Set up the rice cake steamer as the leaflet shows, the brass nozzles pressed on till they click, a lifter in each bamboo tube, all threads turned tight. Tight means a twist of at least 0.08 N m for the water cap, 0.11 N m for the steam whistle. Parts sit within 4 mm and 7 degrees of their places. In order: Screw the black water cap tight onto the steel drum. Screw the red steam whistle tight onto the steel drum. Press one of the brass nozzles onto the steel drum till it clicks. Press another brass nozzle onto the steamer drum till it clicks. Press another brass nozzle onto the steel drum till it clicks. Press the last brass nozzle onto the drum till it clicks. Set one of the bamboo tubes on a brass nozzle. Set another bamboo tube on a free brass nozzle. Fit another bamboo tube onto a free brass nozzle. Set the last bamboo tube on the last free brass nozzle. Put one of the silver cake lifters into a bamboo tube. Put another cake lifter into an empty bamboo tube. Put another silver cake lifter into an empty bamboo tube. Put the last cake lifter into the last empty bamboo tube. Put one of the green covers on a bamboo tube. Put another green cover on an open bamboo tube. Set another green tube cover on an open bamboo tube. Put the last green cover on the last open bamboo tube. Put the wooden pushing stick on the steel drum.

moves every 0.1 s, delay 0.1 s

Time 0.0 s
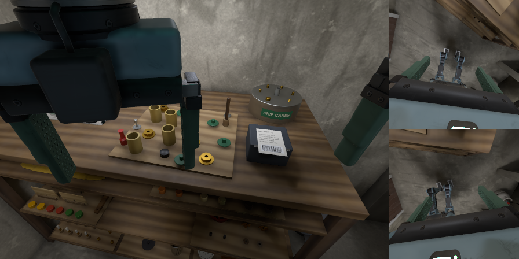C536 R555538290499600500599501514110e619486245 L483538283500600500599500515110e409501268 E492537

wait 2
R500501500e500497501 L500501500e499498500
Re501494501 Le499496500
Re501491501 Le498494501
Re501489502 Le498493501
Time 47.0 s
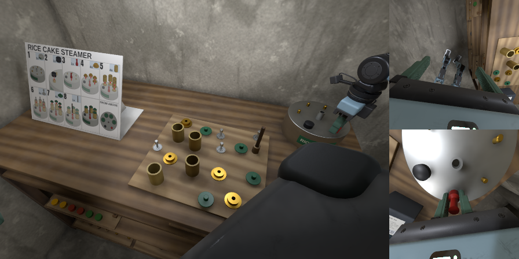C544 R615611361500600500588500548024e634539288 L426564261500600500562500579110e379515200 E464545

R500500501500558500500
R500500501500557500500
R500500501500557500500
R500500501500558500500e500501500
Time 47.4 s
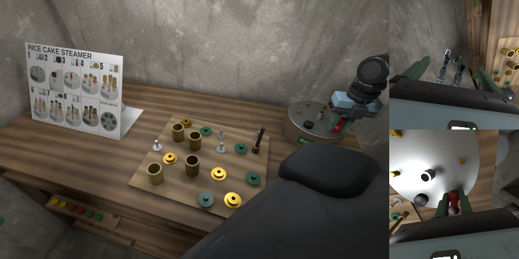C544 R615611361500600499590500456024e634538288 L426564261500600500562500579110e379515200 E464545

R500500501500558500500
R500500501500558500500
R500500501500558500500
R500500501500557500500e500500500
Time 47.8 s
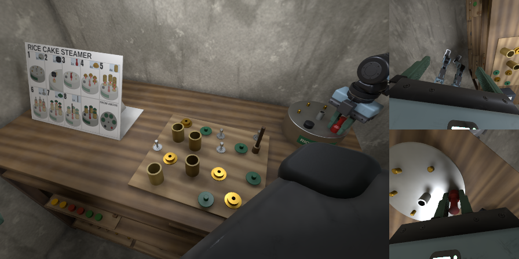C544 R615611361500600500535500406024e634538288 L426564261500600500562500579110e379515200 E464545

R500500501500557500500
R500500501499558500500
R500500501499558500500e500502500
R500500500500554500500
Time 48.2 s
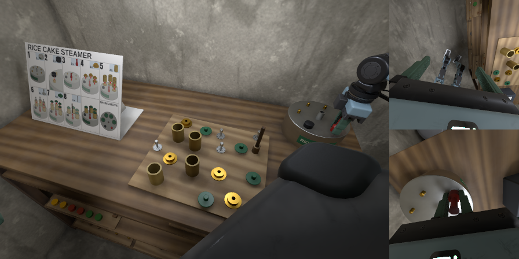C544 R615611361500600499443500418024e634537289 L426564261500600500562500579110e379515200 E464545

R500500500500534500500
hold
R500500500500502500500
hold
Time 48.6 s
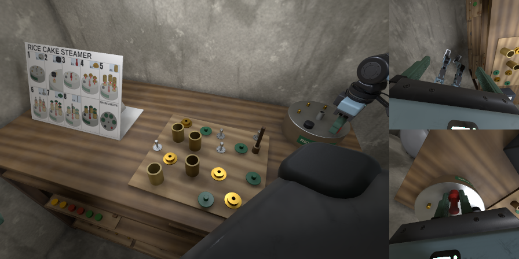C544 R615611361500600500421500439024e634537288 L426564261500600500562500579110e379515200 E464545

hold
R500500500500500500511
hold
hold
hold
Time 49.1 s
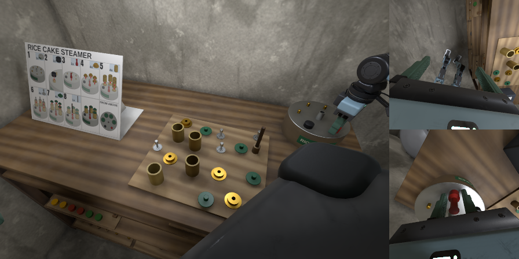C544 R615611361500600500421500439035e634537288 L426564261500600500562500579110e379515200 E464545

R500500500500496500500
R500500500500476500500
R500500500500455500500
R500500500500445500500e500503501
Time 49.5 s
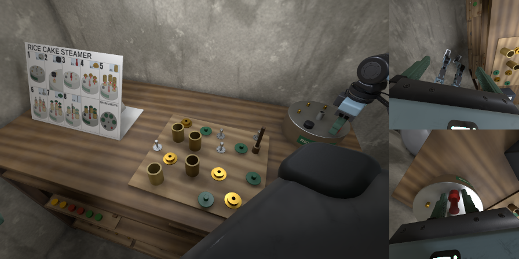C544 R615611361500600500431500428035e634537288 L426564261500600500562500579110e379515200 E464545

R500500500500442500500
R500500500500442501500
R500500500500442501500
R500500500500442500500e500504501
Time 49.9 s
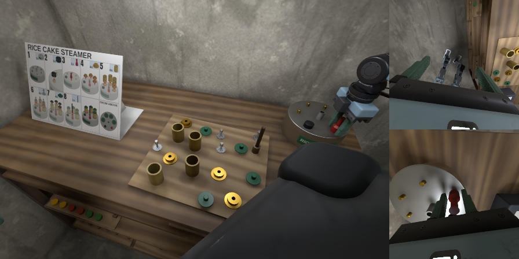C544 R615611361500600499508499400035e634538288 L426564261500600500562500579110e378515200 E464545

R500500500500443500500
R500500501500443500500
R500500500500442500500
R500500500501442500500e501502498
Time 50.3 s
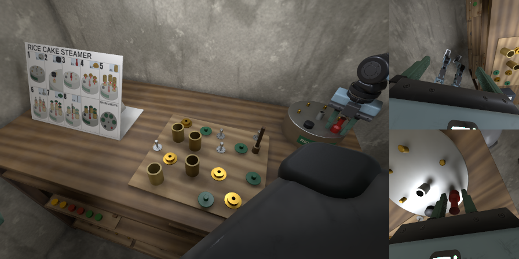C544 R615611361500600499580499440035e634538288 L426564261500600500562500579110e378515200 E464545

R500500500501443500500
R500500500500443500500
R500500500500442500500
R500500500500442500500e500503500
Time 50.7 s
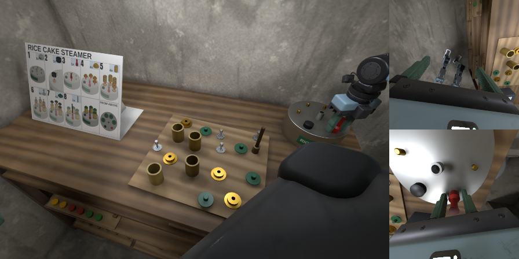C544 R615611361500600500598500522035e634538288 L426564261500600500562500579110e378515200 E464545

R500500500500442500500
R500500500500442500500
R500500500500443500500
R500500500500443500500e501504498
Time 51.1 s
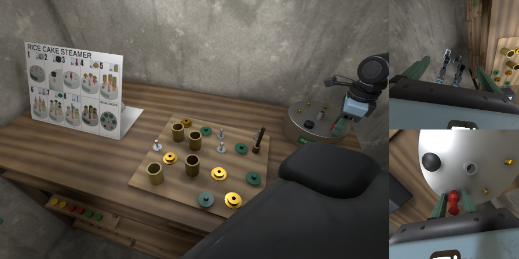C544 R615611361500600499547501588035e634538288 L427563260500600500562500579110e379515200 E464545

R500500500500442500500
R500500500501442500500
R500500500501446500480
R500500500500466500500
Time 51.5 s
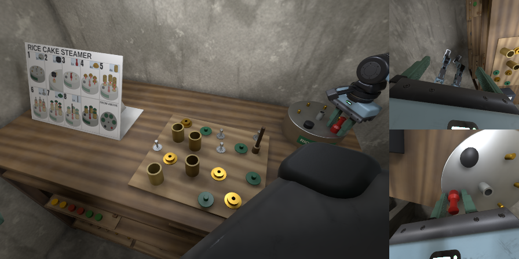C544 R615611361500600499464501593035e634539288 L426564261500600500562500579110e378515200 E464545

hold
hold
R500500500500504500500
R500500500500524500500
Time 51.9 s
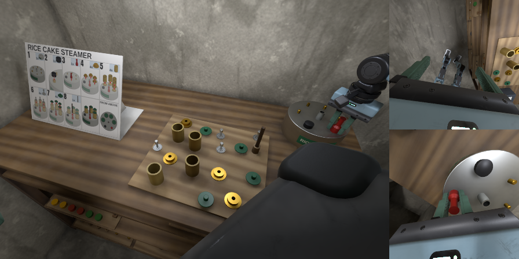C544 R615611361500600499439501579024e634539288 L426564261500600500562500579110e378515200 E464545

R500500500500545500500e500501500
R500500501500555500500
R500500501500557500500e500501500
R500500501500558500500
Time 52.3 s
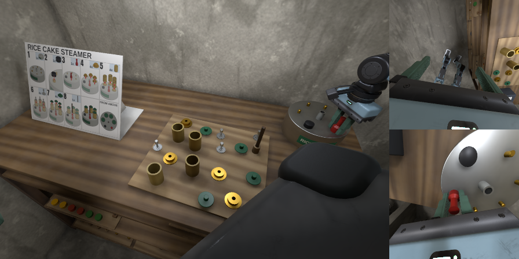C544 R615611361500600500499500600024e634539288 L427564260500600500562500579110e379515200 E464545

R500500501500558500500
R500500501500558500500e500500500
R500500501500558500500
R500500501500558500500
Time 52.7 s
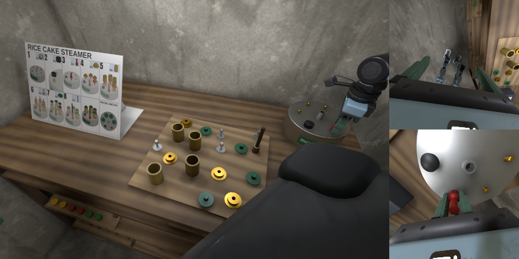C544 R615611361500600500568500574024e634538288 L426564261500600500562500579110e379515200 E464545

R500500501500558500500e500501500
R500500501500557500500
R500500501500557501500
R500500501500558501500
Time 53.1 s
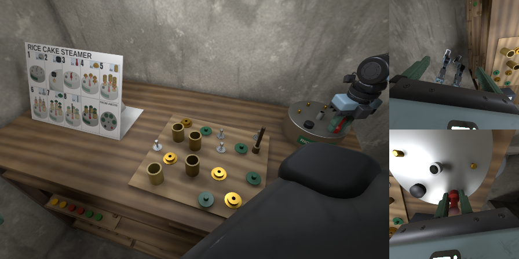C544 R615611361500600500600499497024e634538288 L426564261500600500562500579110e379515200 E464545

R500500501500558500500e500500500
R500500501500558500500
R500500501500558501500
R500500501500558500500e500501500
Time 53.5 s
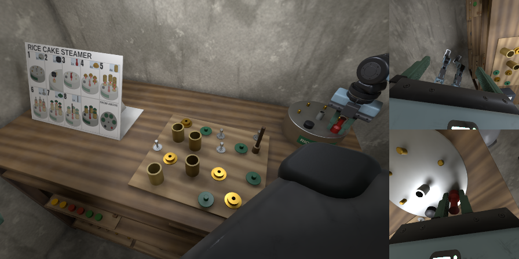C544 R615611361500600499563499422024e634538288 L426564261500600500562500579110e379515200 E464545

R500500501500557500500
R500500501500557500500
R500500501500558500500e500500500
R500500501500558500500
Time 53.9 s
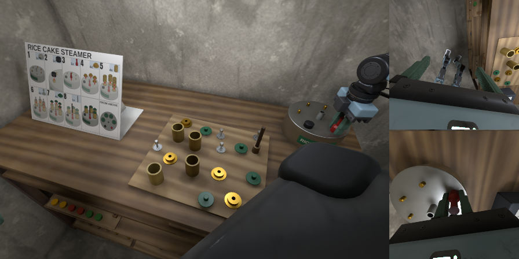C544 R615611361500600499483499402024e634537289 L426564261500600500562500579110e379515200 E464545

R500500501500554500500
R500500500500534500500
hold
R500500500500502500500
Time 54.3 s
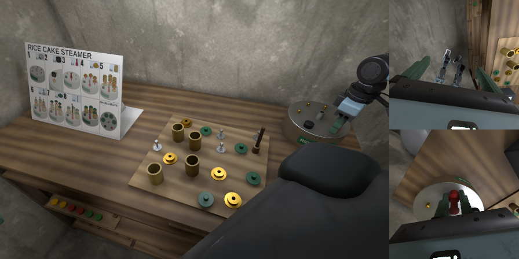C544 R615611361500600500422500437024e634537289 L426564261500600500562500579110e379515200 E464545

hold
hold
R500500501500500500511
hold
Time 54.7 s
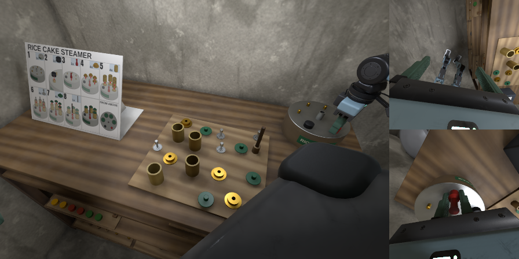C544 R615611361500600500421500439025e634537288 L426564261500600500562500579110e379515200 E464545

hold
hold
R500500499500496500500
R500500499500476500500e501503498
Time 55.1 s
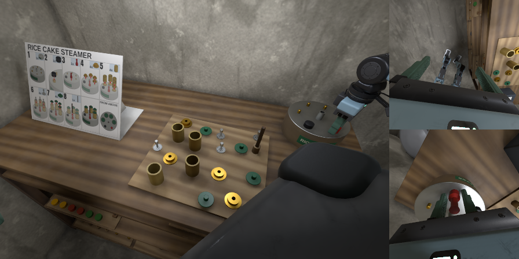C544 R615611361500600500421500438035e634537289 L426564261500600500562500579110e379515200 E464545

R500500500500455500500
R500500500500444500500
R500500500500442500500
R500500500500442500500e500503501
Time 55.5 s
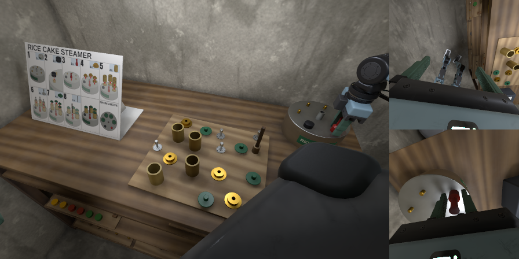C544 R615611361500600499476500403035e634537288 L426564261500600500562500579110e379515200 E464545

R500500500500443500500
R500500500500443501500
R500500500500442500500e500502500
R500500500500442500500
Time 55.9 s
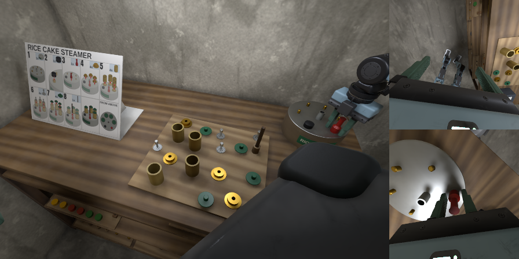C544 R615611361500600499557500418035e634538288 L426564261500600500562500579110e379515200 E464545

R500500500500443500500
R500500500500443500500
R500500500500442500500e501503498
R500500500500442500500
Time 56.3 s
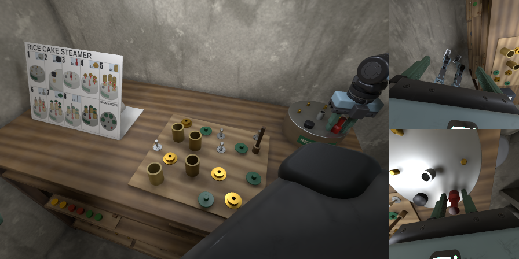C544 R615611361500600499599500490035e634537288 L427563260500600500562500579110e379515200 E464545

R500500501500442500500
R500501500500442500500
R500500500500443501500e500501500
R500500500500443500500
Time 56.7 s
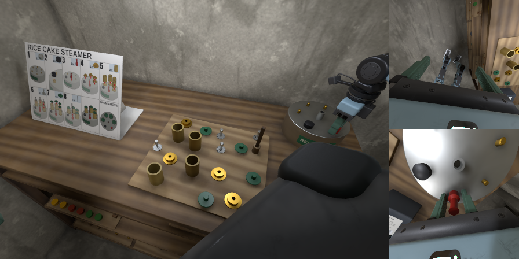C544 R615611361500600499565501576035e634538288 L426564260500600500562500579110e379515200 E464545

R500500500501442500500e501503498
R500500500500442500500
R500500500500443500500
R500500500500443500500e500502500
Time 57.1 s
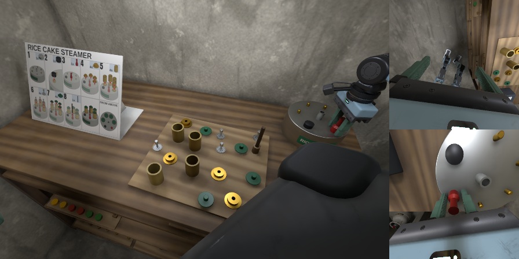C544 R615611361500600499496501600035e634539288 L426564261500600500562500579110e378515200 E464545

R500500500500446500480
R500500500500466500500
R500500500500487500500
hold
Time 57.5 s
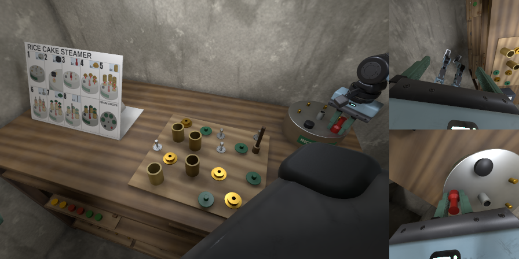C544 R615611361500600499438501579024e634539288 L427563260500600500562500579110e379515200 E464545

R500500500500504500500
R500500500501525500500
R500500500500546500500
R500500501500555500500e500500500
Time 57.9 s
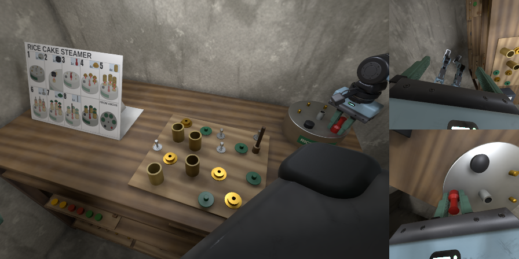C544 R615611361500600499459501591024e634539288 L427563260500600500562500579110e379515200 E464545

R500500501500557500500
R500500501500558500500e500503501
R500500501500558500500
R500500501500558500500
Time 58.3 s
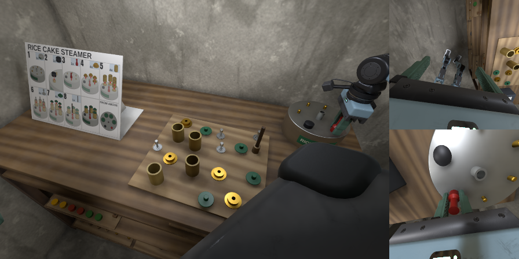C544 R615611361500600499541501591024e634539288 L426564261500600500562500579110e379515200 E464545

R500500501500558500500
R500500501500557500500e500500500
R500500501500557500500
R500500501500558500500
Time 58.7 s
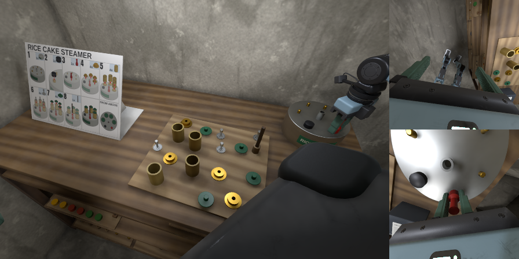C544 R615611361500600500596500529024e634538288 L426564260500600500562500579110e379515200 E464545

R500500501500558500500e500500500
R500500501499558500500
R500500501499558500500
R500500501500558500500e500500500
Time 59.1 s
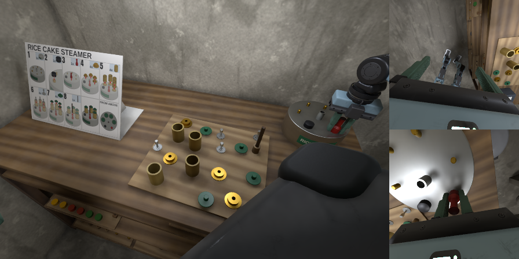C544 R615611361500600499584500446024e634538288 L426564261500600500562500579110e379515200 E464545

R500500501500557500500
R500500501500557500500
R500500501500558500500e500500500
R500500501500558500500
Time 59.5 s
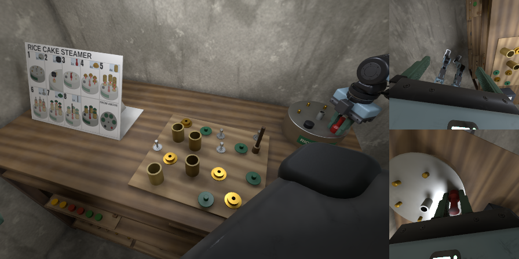C544 R615611361500600499515499401024e634537289 L426564261500600500562500579110e379515200 E464545

R500500501499558500500
R500500500499558500500e500500500
R500500500500554500500
R500500500500535500500
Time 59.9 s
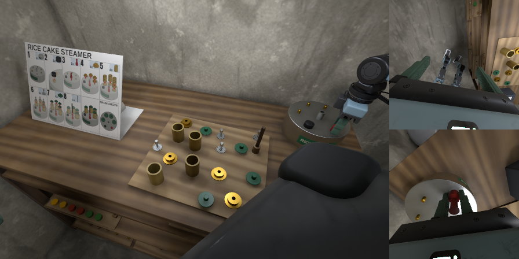C544 R615611361500600500430500429024e634537288 L426564261500600500562500579110e379515200 E464545

R501500500499515500500
hold
hold
R500500500500501500511
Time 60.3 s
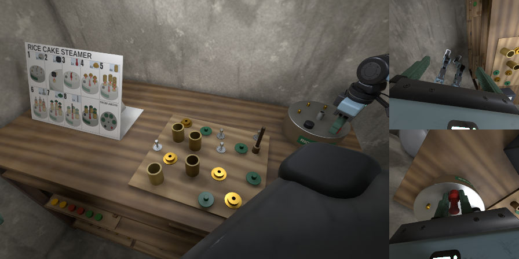C544 R615611361500600499422499438024e634537289 L426564260500600500562500579110e379515200 E464545

hold
hold
hold
R500499500
R500492500500495500500
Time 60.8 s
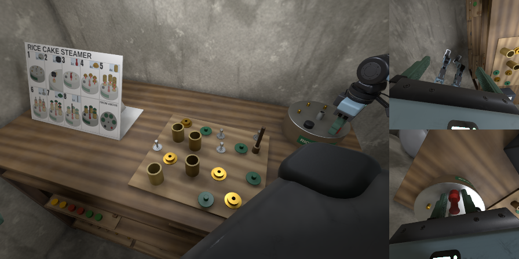C544 R615611361500600499421499438035e634537289 L426564260500600500562500579110e379515200 E464545

R500484500500490500500
R500473500500484500500
R500465499500479500500
R496464498500477500500e502501495
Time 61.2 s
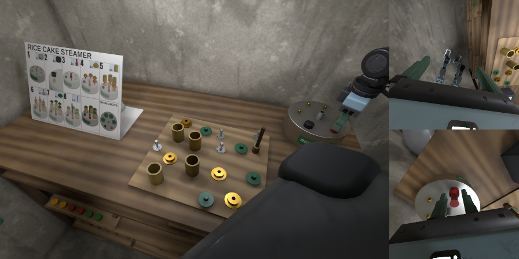C544 R615605361500600499431499428035e634536287 L426564260500600500562500579110e379515200 E464545

R491468497500477500500
R481474495500478500500
R469480490500478500512
R458487487500477500500
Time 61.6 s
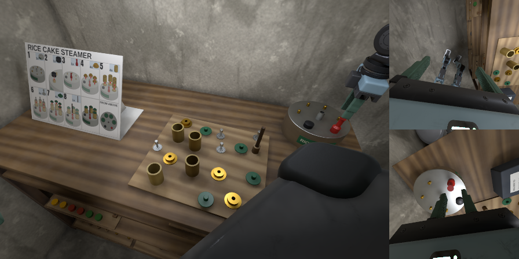C544 R611591359500600500459499409035e635536286 L426564261500600500562500579110e378515200 E464545

R452494485500477500500
R450500485500477500500e495505513
R450503485500478500500e494507516
R450507484499478500500
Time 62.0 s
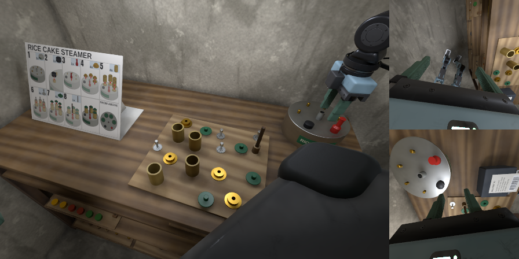C544 R589588353500600500496500400047e633537291 L426564261500600500562500579110e379515200 E464545

R450510484499477500500
R450513485500477500500
R450513485500478501500
R451515485500478501500
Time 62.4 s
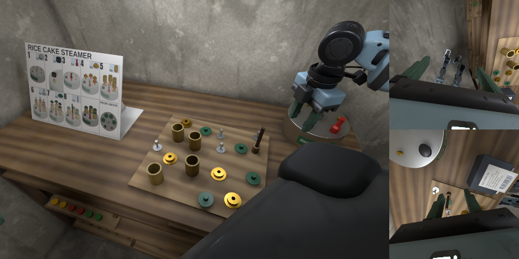C544 R570592347501600500526500403047e629539299 L426564261500600500562500579110e378515200 E464545

R452518485500477501500
R453520486500477500500
R454521486500477500500
R455524486500478500500
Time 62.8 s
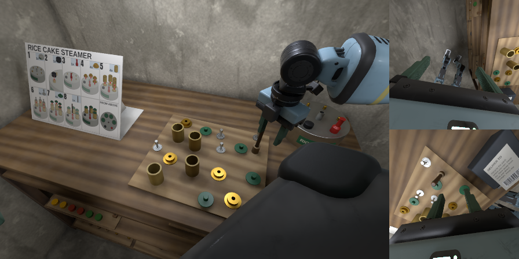C544 R548599340501600500557500418047e620543312 L426564261500600500562500579110e378515200 E464545

R456526487499478501500
R458529488499477501500e465517527
R461531488500477500500
R468531490501477500500
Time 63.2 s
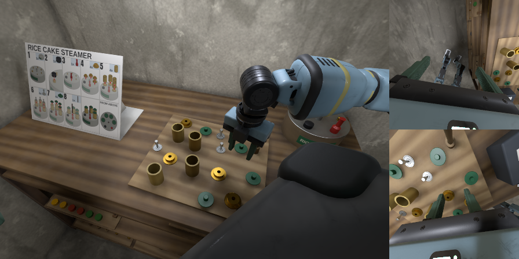C544 R527612334500600499584499446047e602553327 L426564261500600500562500579110e379515200 E464545

R476530493500478501500
R486523496500483501500
R493515498500488500500
R497507499500493500500
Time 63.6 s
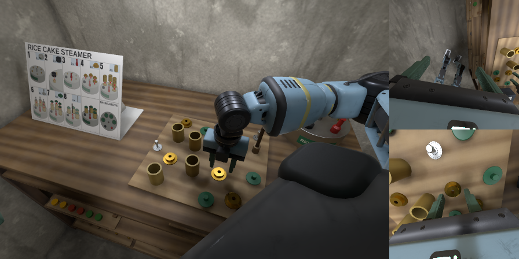C544 R519623331500600500595500470047e595558330 L426564261500600500562500579110e379515200 E464545

R499502500
hold
hold
R500504500
R500508501
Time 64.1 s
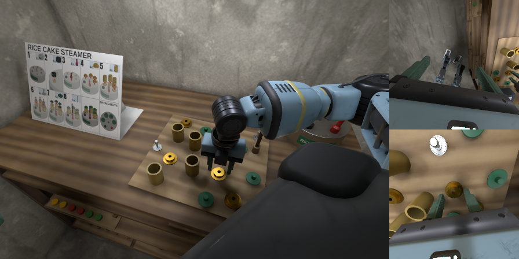C544 R518625331500600500597500476047e594559331 L426564261500600500562500579110e378515200 E464545

R500510501
R500510500
R500508500
R500506500
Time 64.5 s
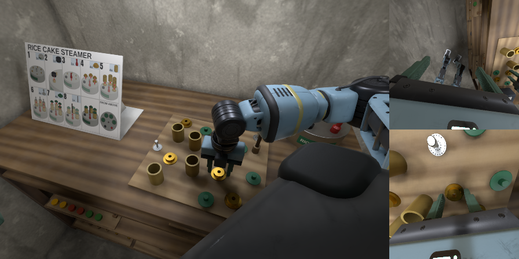C544 R518629331500600499597499476047e594560331 L426564261500600500562500579110e379515200 E464545

hold
hold
R500500500501500500477
hold
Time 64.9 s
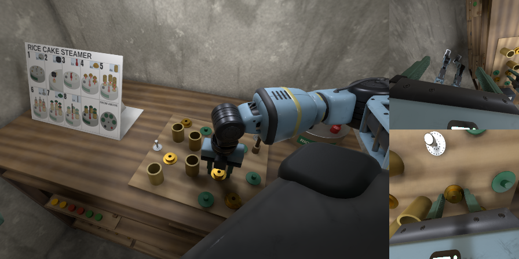C544 R518630331500600500597500476047e594561331 L426564261500600500562500579110e379515200 E464545

R500500500500500500500
hold
R500498500
R500492500
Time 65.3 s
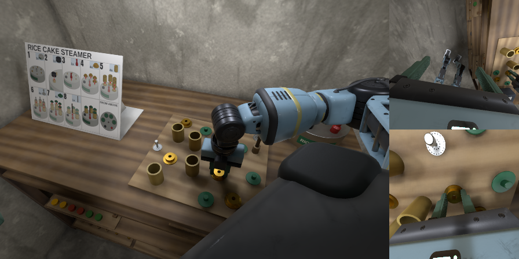C544 R518630331500600500597500476032e594561331 L426564261500600500562500579110e379515200 E464545

R500484500
R503473502
R508463504
R517458509
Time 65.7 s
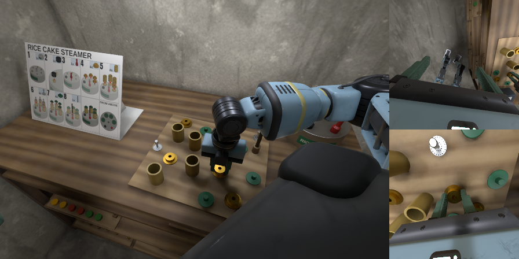C544 R518623331500600500597500476032e595558331 L426564261500600500562500579110e379515200 E464545

R525458514
R532462518
R537467521
R540473523
